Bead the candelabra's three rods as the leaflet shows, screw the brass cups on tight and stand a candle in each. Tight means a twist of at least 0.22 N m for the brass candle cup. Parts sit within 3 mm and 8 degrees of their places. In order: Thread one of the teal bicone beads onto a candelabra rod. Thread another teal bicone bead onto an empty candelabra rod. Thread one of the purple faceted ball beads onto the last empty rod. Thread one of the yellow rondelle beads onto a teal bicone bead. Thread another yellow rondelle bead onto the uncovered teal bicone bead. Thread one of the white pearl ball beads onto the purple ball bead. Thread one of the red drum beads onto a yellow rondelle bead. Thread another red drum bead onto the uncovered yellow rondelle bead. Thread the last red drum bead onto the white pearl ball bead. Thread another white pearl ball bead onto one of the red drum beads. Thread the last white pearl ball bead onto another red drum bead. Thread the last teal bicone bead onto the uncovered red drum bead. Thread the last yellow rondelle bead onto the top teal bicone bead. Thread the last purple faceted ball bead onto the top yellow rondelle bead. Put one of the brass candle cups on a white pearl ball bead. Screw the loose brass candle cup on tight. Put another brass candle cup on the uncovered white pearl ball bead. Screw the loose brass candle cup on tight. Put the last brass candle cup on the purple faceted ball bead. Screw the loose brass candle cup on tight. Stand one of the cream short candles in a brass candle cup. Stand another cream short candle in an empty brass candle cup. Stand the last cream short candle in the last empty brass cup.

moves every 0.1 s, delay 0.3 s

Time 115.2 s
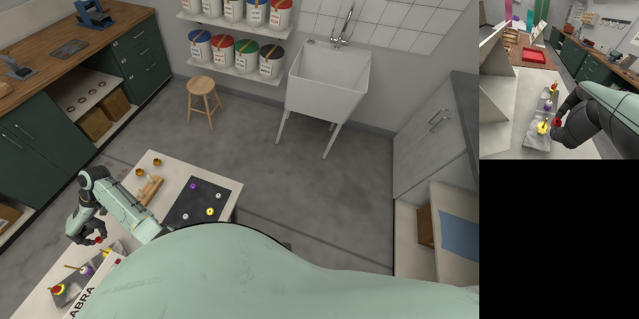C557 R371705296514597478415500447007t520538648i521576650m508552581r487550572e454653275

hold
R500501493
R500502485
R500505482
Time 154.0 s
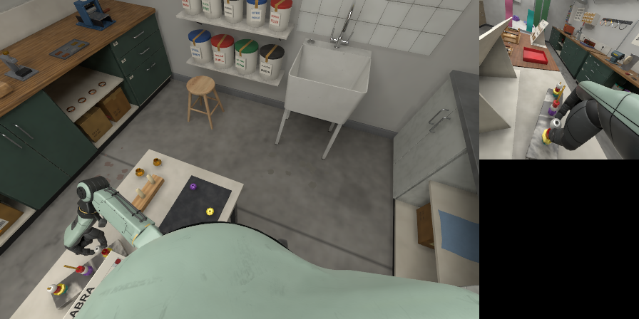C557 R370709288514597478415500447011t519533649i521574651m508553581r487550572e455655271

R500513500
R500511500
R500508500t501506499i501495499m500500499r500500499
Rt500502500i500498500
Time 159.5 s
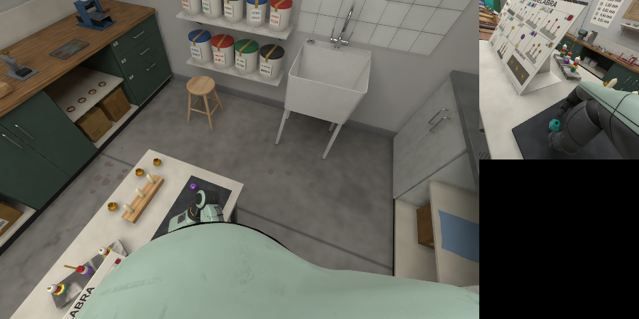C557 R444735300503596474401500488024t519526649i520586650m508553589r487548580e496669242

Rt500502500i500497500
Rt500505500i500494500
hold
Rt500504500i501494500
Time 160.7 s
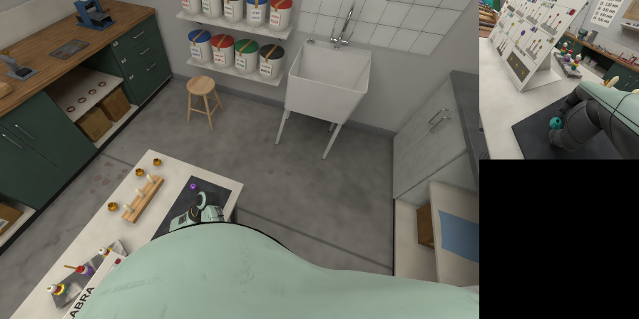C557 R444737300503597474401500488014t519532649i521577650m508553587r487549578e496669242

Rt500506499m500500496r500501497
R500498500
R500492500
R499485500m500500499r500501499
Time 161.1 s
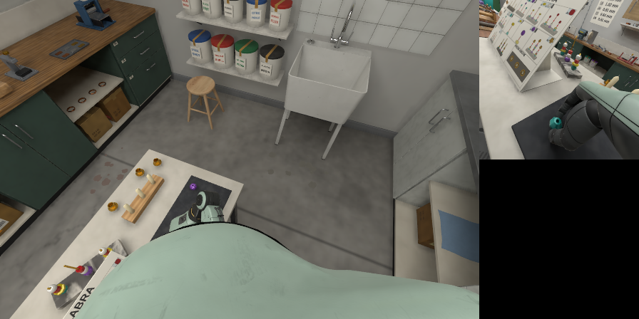C557 R444737300503597474401500488014t520532649i521577650m508553583r487549574e496669242

R493480500500497500500
R484477500499495501500
R473474500498493501500
R464474499498491501500
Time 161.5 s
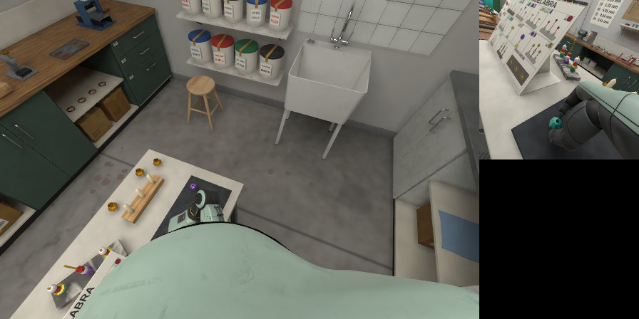C557 R443731300504597475401500486014t519532649i521577650m509553580r487550572e496669242

R457474498499490502500
R453475496499491502500
R452476494499491501500
R452477492499491501500
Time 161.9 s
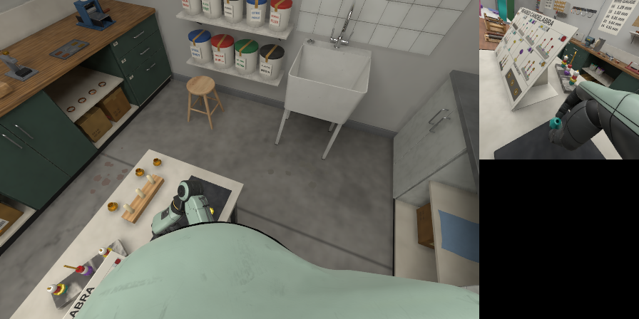C557 R431721300506596474403499476014t519532649i521577650m509553580r487550572e493669248

R451478492499492501500
R450479491499492501500
R451480490499493501500
R451481489500493501500
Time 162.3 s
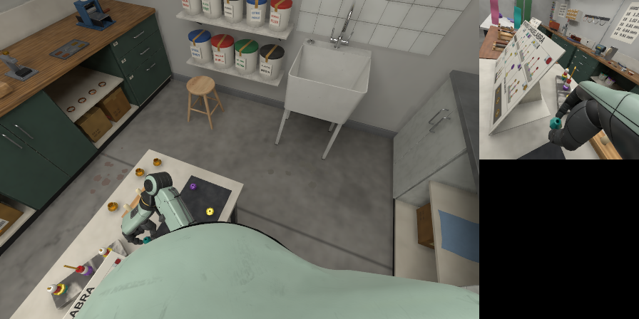C557 R410710297509596474408498462014t519532649i521577650m509553580r487550572e484667258

R451481488500492501500
R451481487500492501500
R451482485500493501500
R452483485501493500500
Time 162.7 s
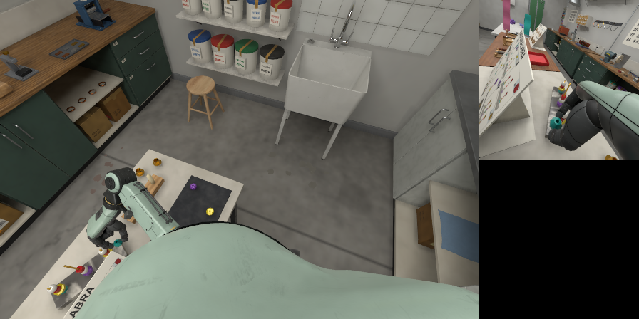C557 R388701292512596475413498451014t519532649i521577650m509553580r487550572e469662267

R457485486501493500500
R462487487501494501500
R469491488501495501500
R477494490501495501500
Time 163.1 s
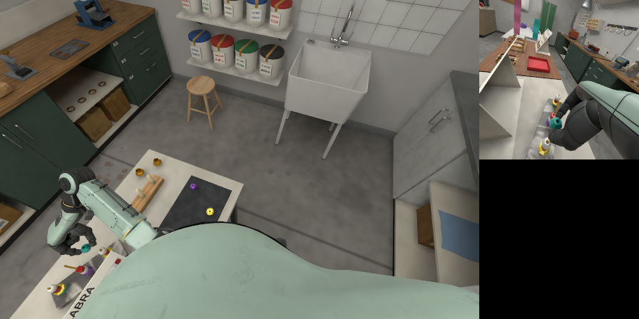C557 R367693286516596477420499441014t519532649i521577650m509553580r487550572e452653272

R485498494501497501500
R491500497501498500500
R496501498
hold
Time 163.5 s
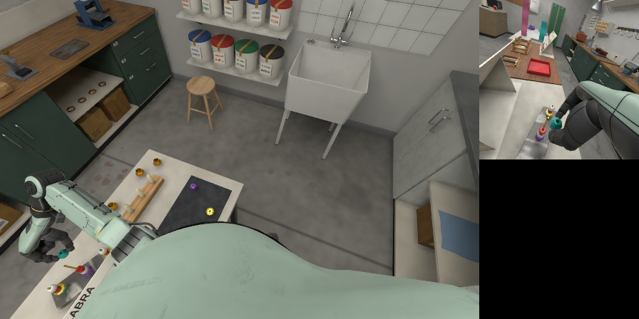C557 R354690281517596480425500434014t519532649i521577650m509553580r487550572e438643274

hold
hold
hold
R502501493
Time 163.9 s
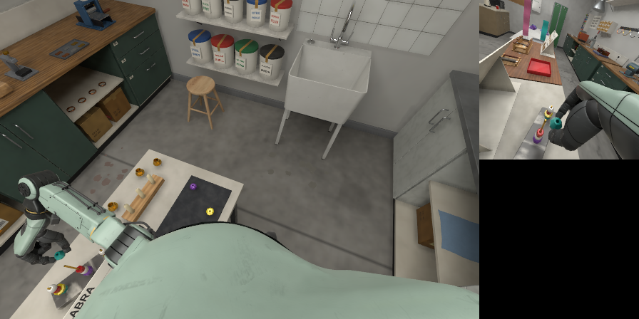C557 R352690280518596481426500433014t519532649i521577650m509553580r487550572e436642274

R504502486
R504505483
R504508485
R502509492
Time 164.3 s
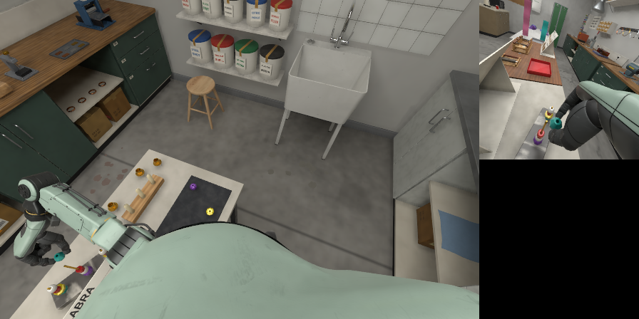C557 R353691277518597481426500433014t519532649i521577650m509553580r487550572e438644272

R501509498
R500507501
R500507501
R500509500
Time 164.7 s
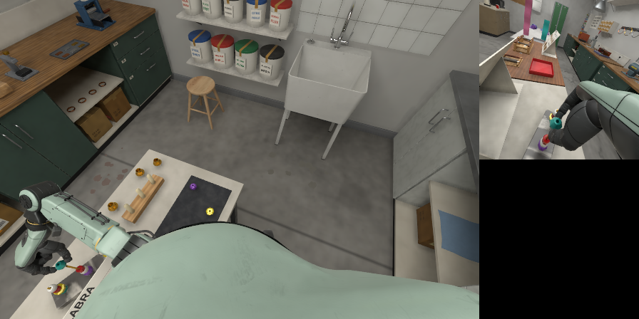C556 R354694273518597481426500433014t519532649i521577650m509553580r487550572e439647270

R500512499
R500519500
R500526500
R500527500
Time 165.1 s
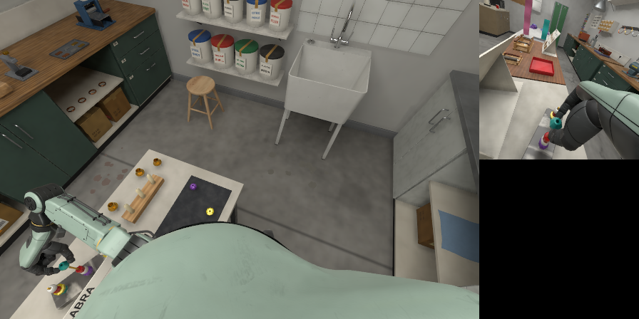C557 R354699273518596480426500433014t519532649i521577650m509553580r487550572e440647270

R500524500
R501517500
R501511500t501505499i500496499
Rt500502500i500499500
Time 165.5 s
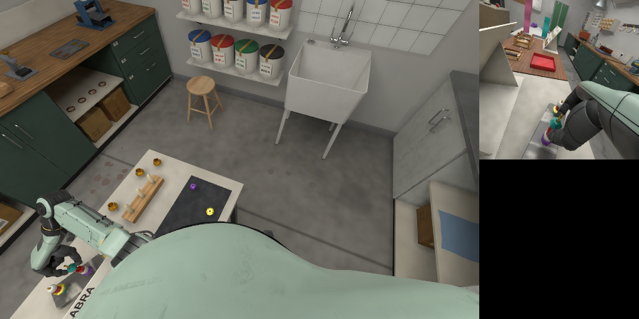C557 R354709273518596480426500433014t519532649i521577650m509553580r487550572e439646270

Rt500499500i500501500
R500500500
Rt500499500
Rt500499500i500501500
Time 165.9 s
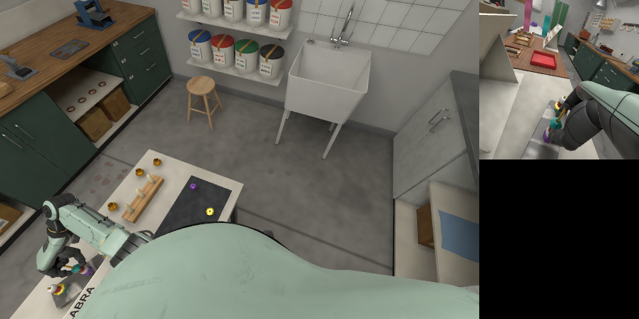C557 R354713273518596480426500433014t520532649i520578651m509553580r487550572e439646270

Rt500497500i500503500
Rt500496500i499505500m500500502r500499502
Rt500498500m500498504r500499505
Rt500501500m500498505r500499506
Rm500499504r500499505
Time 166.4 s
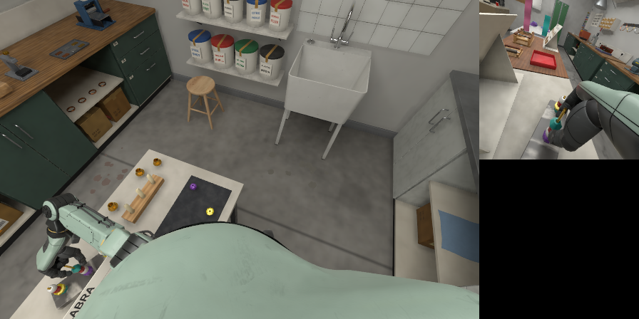C557 R354713273518596481426500433017t519530649i521580651m509553580r487550572e439646270

hold
Rm499500503r500500502
Ri500499499r500500501
Rm500501502
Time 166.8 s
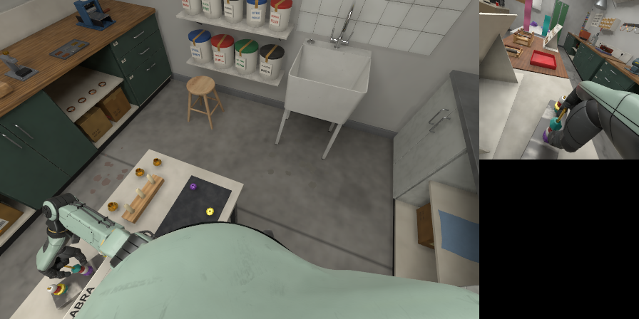C557 R354713273518596481426500433020t519529649i520584651m509551585r487549578e439646270

hold
Rm500501501
R500499500
R500492500
R500483500t500498499i500501500
R500474500t500495499i499505500
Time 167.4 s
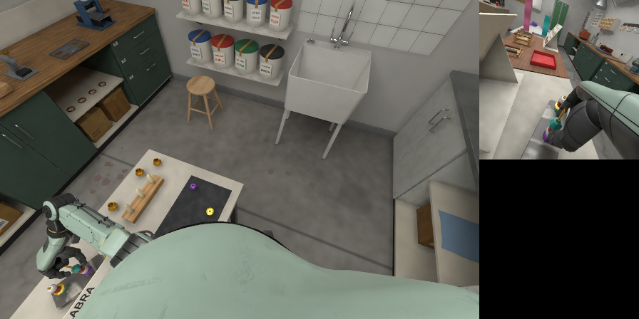C557 R354713273518596481426500433019t519529649i520583650m508552589r487549580e439646270

R500467500t500494500i499506500
R500464501
R502466501500501500500
R507473504500503500500
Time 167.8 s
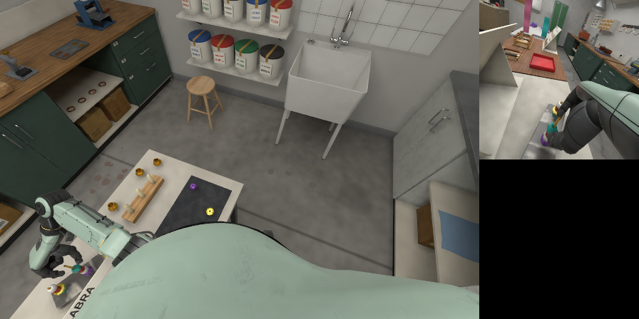C557 R354705273517597481426500433024t519526648i520586650m508552589r487549580e440647269

R514481509500505500500
R525489516500508500500
R534496521500511501500
R541503525500512501500
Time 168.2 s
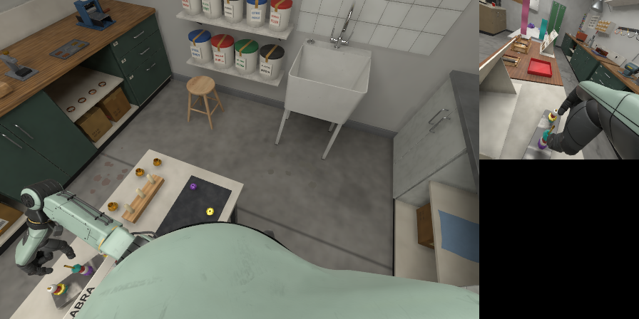C557 R357690275516597481423500437029t519523649i519590650m508552589r487549580e444649269

R545507527500512500500
R546511527500511500500
R546514527501510500500
R546515527501510500500
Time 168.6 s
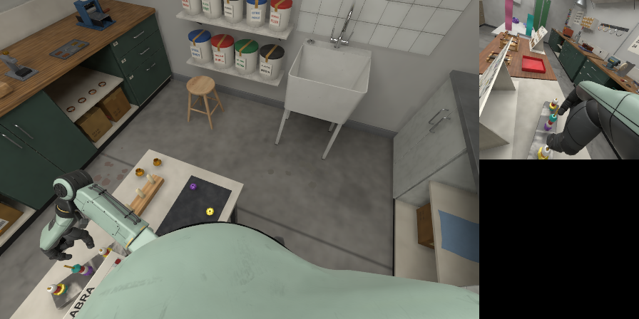C557 R371690284511597479414499450029t519523649i519590650m508552589r487549580e455656268

R546515526501510499500
R546516526501509499500
R546517526501509499500
R545517525501509499500
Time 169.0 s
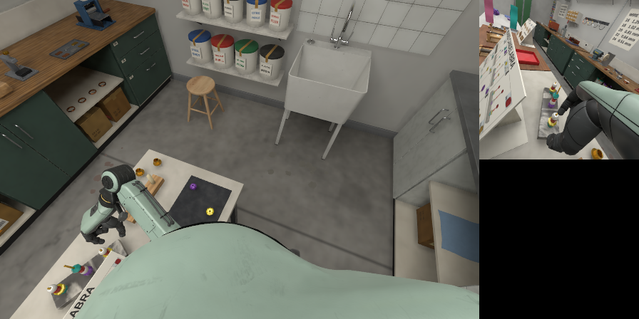C557 R392695296506598479407498465029t519523649i519590650m508552589r487549580e471663265

R545518525501509499500
R546518525502509499500
R546518525502509499500
R546518524502509499500
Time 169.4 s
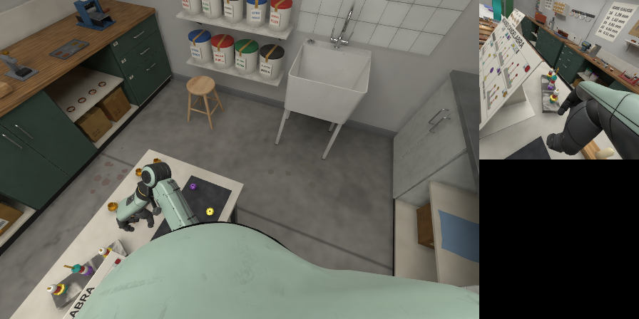C557 R412702307503598479402498478029t519523649i519590650m508552589r487549580e483666261

R546518524502509499500
R546518524501509499500
R546519524501509498500
R546519523502509498500
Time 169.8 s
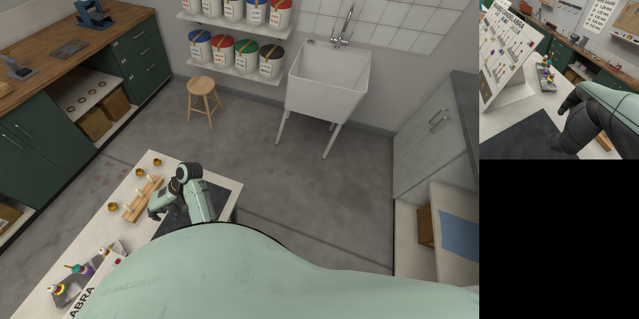C557 R432710318499598481400498492029t519523649i519590650m508552589r487549580e490668257

R545518522502509498500
R541516520501509498500
R536515518501509498500
R530512514501508498500
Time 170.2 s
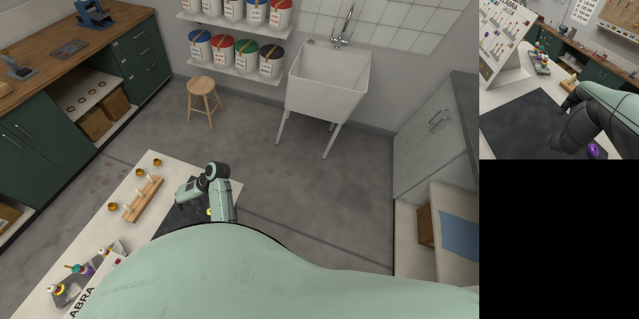C557 R452717328497598482400498507029t519523649i519590650m508552589r487549580e494668256

R524509511501506499500
R516507508501504499500
R509504505501503499500
R504502502501501499500
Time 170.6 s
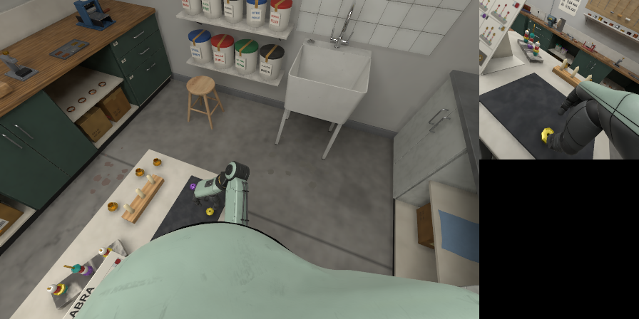C557 R468723336496599483402499520029t519523649i519590650m508552589r487549580e497668258

hold
hold
hold
hold
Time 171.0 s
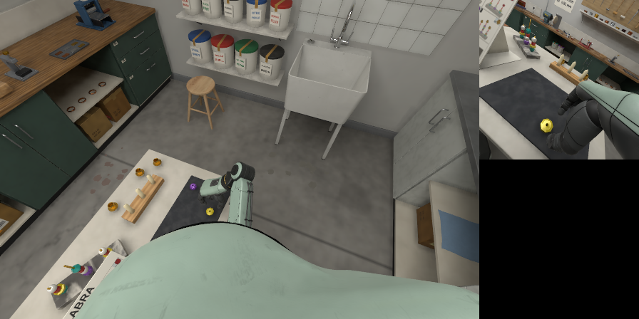C557 R470725337496599485403500523029t519523649i519590650m508552589r487549580e498668259

R496504497
R492509495
R492515495
R494519496
R497520498
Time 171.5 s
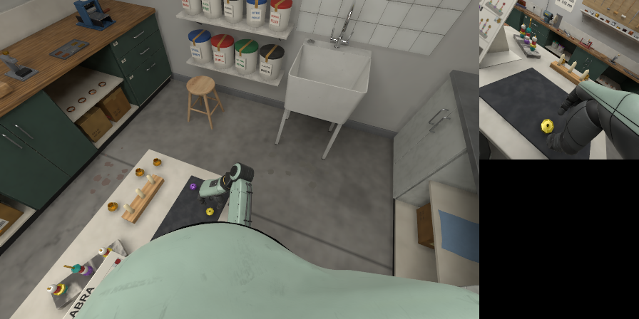C557 R469727336496599485403500523029t519523649i519590650m508552589r487549580e497668257

R500518500
R500513500
R500507500
R500503500
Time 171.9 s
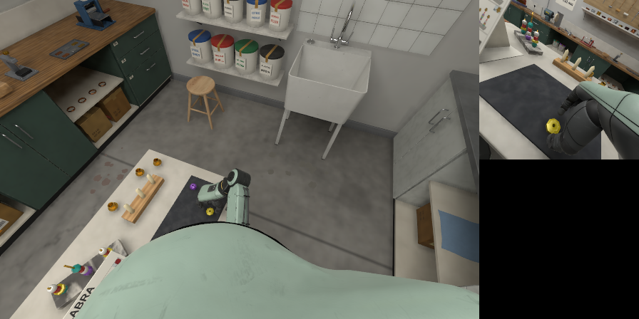C557 R467734335496599484403500522029t519523649i519590650m508552589r487549580e497668257

hold
hold
Rt500504500i500499500
Rt500507500i500495500
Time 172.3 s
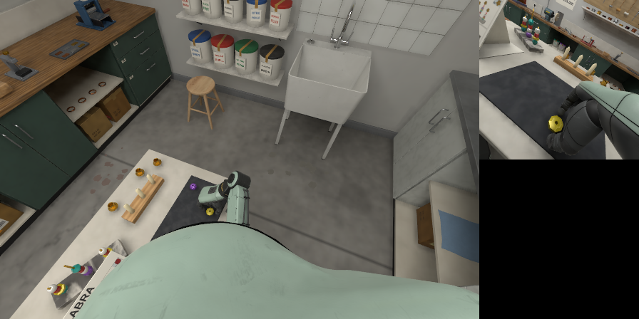C557 R467737335496599485403500523029t519523649i519590650m508552589r487549580e497668258

Rt500507500
Rt500506500i500495500
Rt500505500i501495500
Rt500504500
Rt500505500i501495500
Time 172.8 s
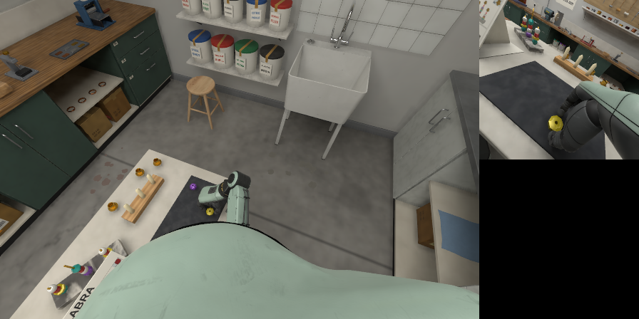C557 R467737335496599485403500523020t519530649i520586650m508552589r487549580e497668257

Rt500503499i500497499
Rt500505498i500496499m500500497r500500497
Ri500496499m500500496r500500496
Rt501506499i501494499
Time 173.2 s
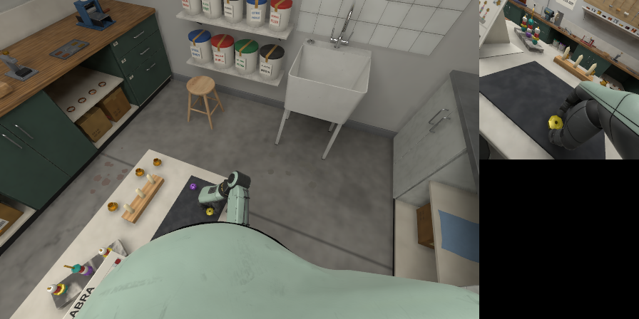C557 R467737335496599485403500523016t520533649i520583650m508552589r487549580e497668257

Rm500500496r500500497
Rm500500496r500500497
R500499500
R500493500m500501497r500501498
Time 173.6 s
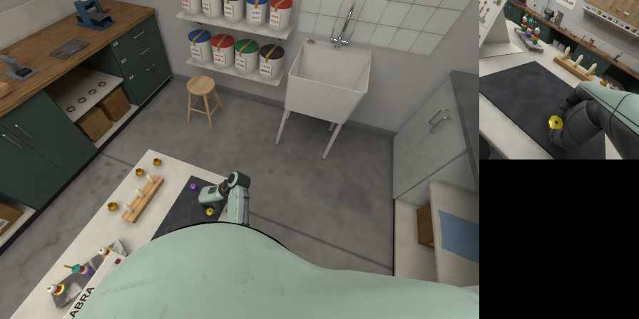C557 R467737335496599485403500523015t519533649i520582650m508552585r487549576e497668257

R499486499
R494481497500498500500
R488480494500495500500
R478479490500493500500
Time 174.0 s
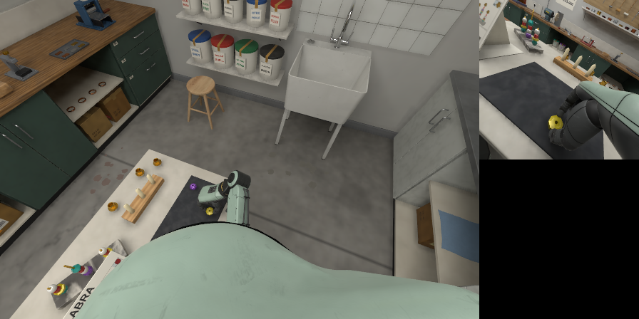C557 R467734335496599485403500523015t520533649i521582650m508553580r487549572e497668257

R469478486499491500500
R462478482499490500500
R458478480499489500500
R456479479499489501500
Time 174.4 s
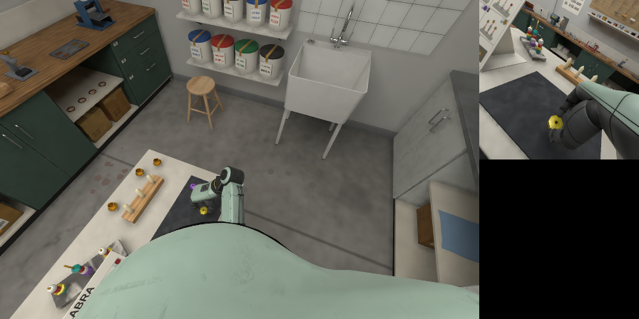C557 R460726332498599485401500514015t520533649i521582650m508553580r487550572e496668255

R456481479500490501500
R456482479500491501500
R455482479499491501500
R455483479499490501500r500501499
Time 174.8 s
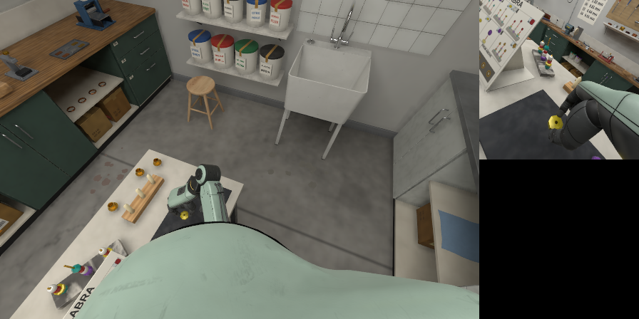C557 R441716323501599485400501498015t520533649i521582650m508553580r487550572e493668255

R455484479499490501500
R454484480499491501500
R454485479499491501500
R454485479499491502500
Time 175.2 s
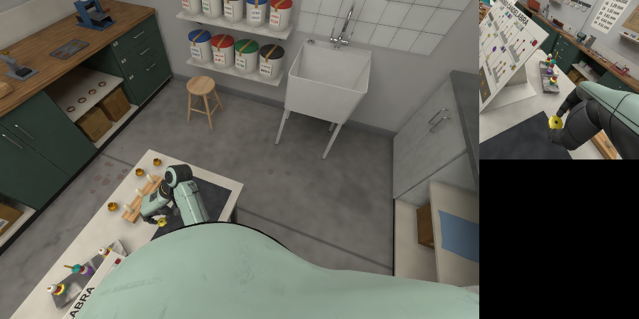C557 R422709313504599485401501483015t520533649i521582650m508553580r487550572e489668257

R454485478500490502500
R454486478500490501500
R454486479499491501500
R454487479499491501500
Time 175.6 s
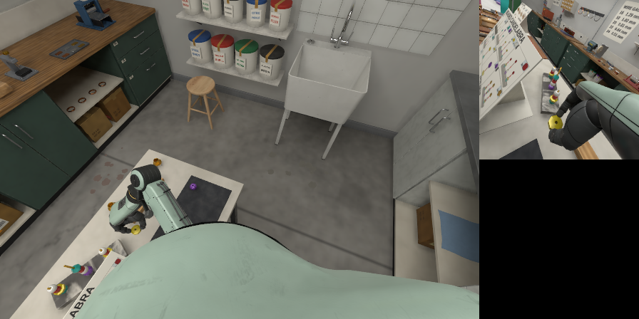C557 R399701303506599486406501467015t520533649i521582650m508553580r487551571e477665263

R454488479500490501500
R454488479500490501500
R455488479499490501500
R459490481499490501500
